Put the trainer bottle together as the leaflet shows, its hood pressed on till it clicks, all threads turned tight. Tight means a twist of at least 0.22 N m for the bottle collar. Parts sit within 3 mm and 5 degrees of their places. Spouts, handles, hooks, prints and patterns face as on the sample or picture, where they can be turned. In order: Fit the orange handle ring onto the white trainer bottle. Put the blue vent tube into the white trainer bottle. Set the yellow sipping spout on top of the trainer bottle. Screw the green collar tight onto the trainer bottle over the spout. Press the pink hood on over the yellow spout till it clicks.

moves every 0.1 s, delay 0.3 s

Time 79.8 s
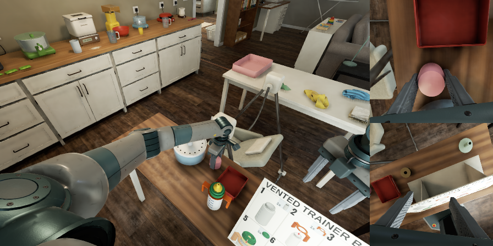C543 R594620309500600500529500404083e649536246 L539694387500600500441500419055e462612351

L498431494e495478514
L496431489e494477514
L494435479e492481511
L490440468e488479512
L487451456e482474514
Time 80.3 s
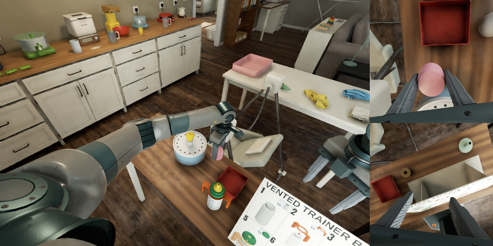C543 R594620309500600500529500404083e649536246 L539670387501600500441501419055e458604357

L484464445e478468516
L482478437e479474512
L481491433e482486506
L481500432e487492503
L481505434e491499500
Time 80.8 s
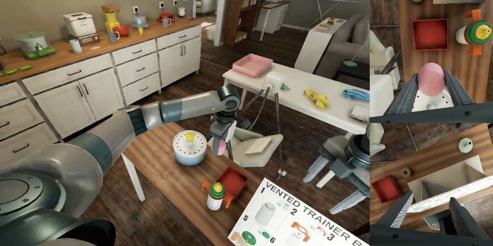C543 R594620309500600500529500404083e649536246 L534648371501600502441502420055e449593363

L484505442
L488505455
L492504471
L496502485
hold
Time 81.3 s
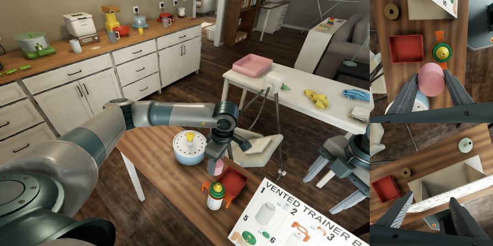C543 R594620309500600500529500404083e649536246 L527648345501600501441501420055e445593363

hold
hold
R499499499 L503503495
L508508492
L513518489
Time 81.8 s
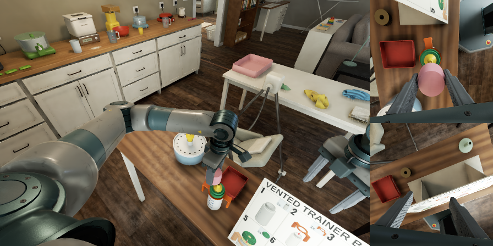C543 R594620309500600500529500404083e649536246 L526649340500600500441500419055e445594362

L515525488
L511526490
L506522494
L501517497
L499513499
